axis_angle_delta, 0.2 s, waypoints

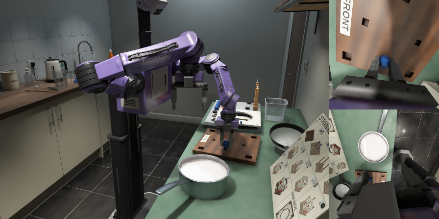R 409 -345 304, 0 0 -100, -96 -29 0, 94. L 503 -83 54, 0 0 -100, 99 16 0, 28. Base. Camera 684 -1131 578, -40 86 -32, 91 42 -2

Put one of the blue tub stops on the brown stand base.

right position: 0.1 0.0 -0.1
left position: 0.2 0.2 -0.3; rotation: 0.14 -0.88 0.45 0.2; gripper: 1.8
base: 0.0 0.0 0.0
